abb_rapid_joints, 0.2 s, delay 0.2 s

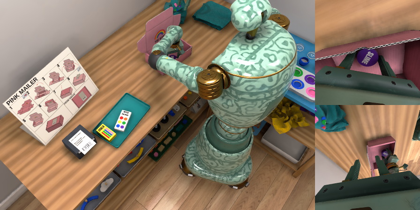R joints 93 30 -69 64 130 -115 -18, 616 -186 246, 1 31 -95, -100 1 -1, 45. L joints 83 6 -97 73 104 -92 71, 502 -1 25, 0 1 -100, 43 90 0, 66. Torso joints 299. Base. Camera -286 890 1341, 39 -38 -84, -69 -72 0
T_ROB_R: MoveAbsJ [93.4,29.8,-69.3,63.8,130.5,-114.7,-17.7], vmax, fine, tool0;
T_ROB_R: g_MoveTo 45.4;
T_ROB_L: MoveAbsJ [82.6,6.4,-97.5,72.7,104.1,-91.8,70.7], vmax, fine, tool0;
T_ROB_L: g_MoveTo 66.1;
Set_torso [299.1];
Set_base [0.0,0.0,0.0];

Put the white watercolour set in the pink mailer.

T_ROB_L: MoveAbsJ [88.1,7.9,-96.2,77.5,110.3,-96.6,74.8], vmax, fine, tool0;
